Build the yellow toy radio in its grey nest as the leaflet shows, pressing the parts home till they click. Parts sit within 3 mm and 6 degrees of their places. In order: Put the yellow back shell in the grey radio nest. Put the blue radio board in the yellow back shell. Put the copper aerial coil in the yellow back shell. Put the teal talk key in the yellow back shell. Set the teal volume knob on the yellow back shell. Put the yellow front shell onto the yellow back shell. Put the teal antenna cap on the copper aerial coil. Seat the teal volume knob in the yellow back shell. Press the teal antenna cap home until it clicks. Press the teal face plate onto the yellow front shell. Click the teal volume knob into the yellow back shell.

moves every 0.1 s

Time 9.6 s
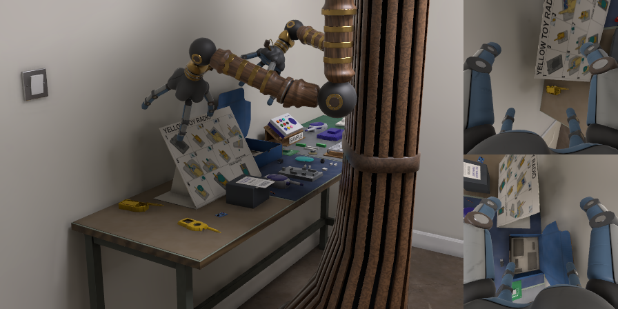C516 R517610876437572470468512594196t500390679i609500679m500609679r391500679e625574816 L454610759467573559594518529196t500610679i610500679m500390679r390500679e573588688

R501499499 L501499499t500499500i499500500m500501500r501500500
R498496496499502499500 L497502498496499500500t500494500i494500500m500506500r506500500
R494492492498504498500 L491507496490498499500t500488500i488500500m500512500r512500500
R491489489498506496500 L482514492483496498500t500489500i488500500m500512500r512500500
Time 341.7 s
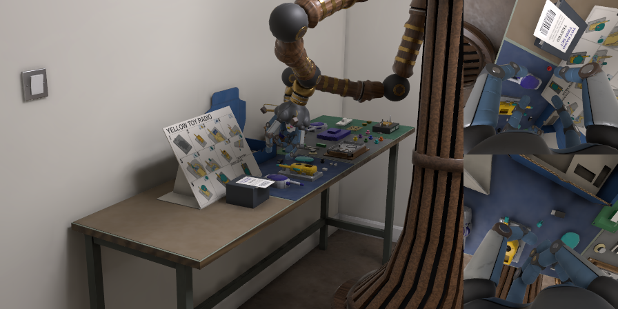C516 R556673868497600501583502556025t500478663i475500612m500522663r516500649e661614870 L540653791466594509428480433080t500550679i550500679m500450679r450500679e540535699

R502515499502500508500r511500484
R501516499502500509500r510500485
R502517500502500509500r510500485
R502517500502501509500r510500485
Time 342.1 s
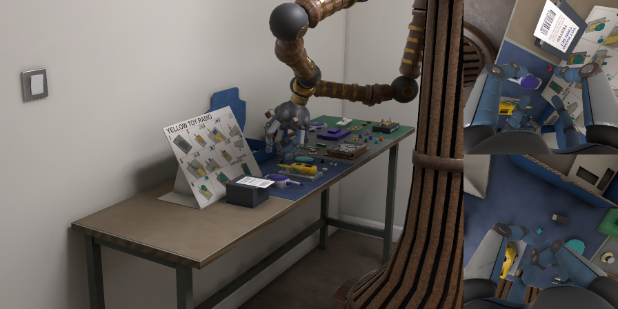C516 R556681867485599504582510556025t500478663i475500612m500522663r518500645e669616870 L540653791466594509428480433080t500550679i550500679m500450679r450500679e540535699

R501515500501501508500r509500485
R501513500501500506500r509500485
R501511500r509500485
R502510500r509500484
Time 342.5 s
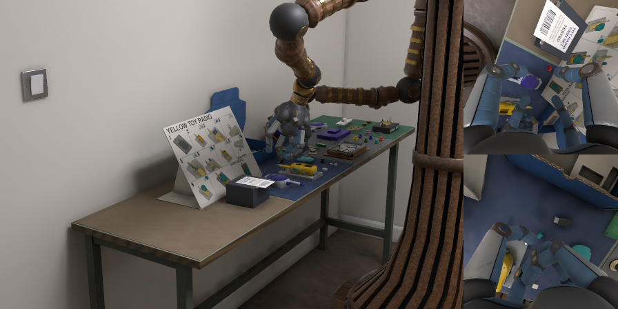C516 R555687867479597506582515556025t500478663i475500611m500522663r518500643e675616870 L540653791466594509428480433080t500550679i550500679m500450679r450500679e540535699

R501508501500500501500
R501507501r510500484
Rr510500484
hold
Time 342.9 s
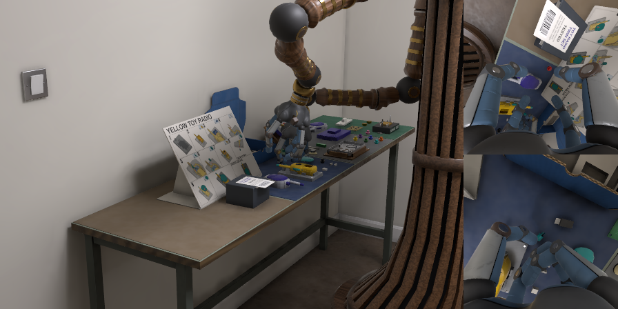C516 R555689867478597506582515556025t500478663i475500610m500522663r518500641e675616870 L540653791466594509428480433080t500550679i550500679m500450679r450500679e540535699

R501499500
Rr510500484
R501500500r504500494
R501502500
R502504501
R502505501r504500494
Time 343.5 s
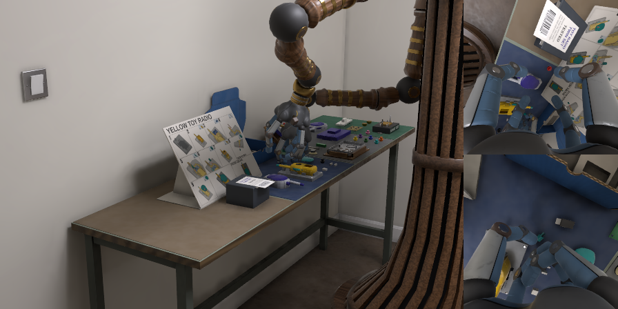C516 R555690867478597506582515556025t500478663i474500610m500522663r517500642e675616870 L540653791466594509428480433080t500550679i550500679m500450679r450500679e540535699

R502506500
R501505500
R501503500
R501502500
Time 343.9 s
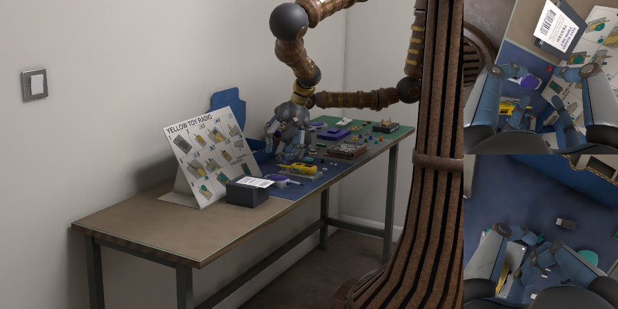C516 R555693867478597506582515556025t500478663i474500610m500522663r517500642e675616870 L540653791466594509428480433080t500550679i550500679m500450679r450500679e540535699

R502502500
hold
hold
hold
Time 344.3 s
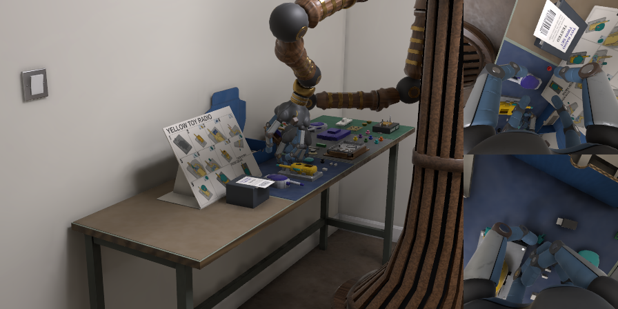C516 R556693867478597506582515556025t500478663i474500610m500522663r517500642e675616870 L540653791466594509428480433080t500550679i550500679m500450679r450500679e540535699

Rm500497500
hold
Rm500497500
Rm500497500
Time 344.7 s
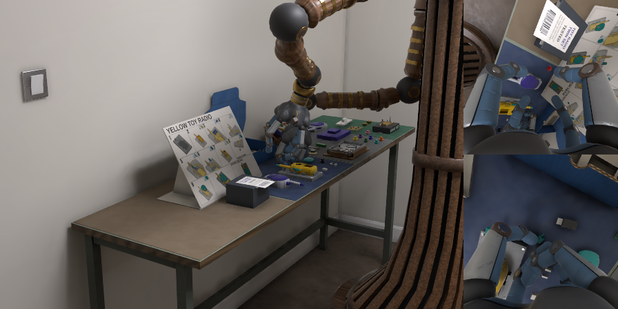C516 R556693867478597506582515556022t500478663i474500610m500519663r517500642e675616870 L540653791466594509428480433080t500550679i550500679m500450679r450500679e540535699

Rm500497500
Rm500497500
Rm500497500
Rm500497500
Rm500497500
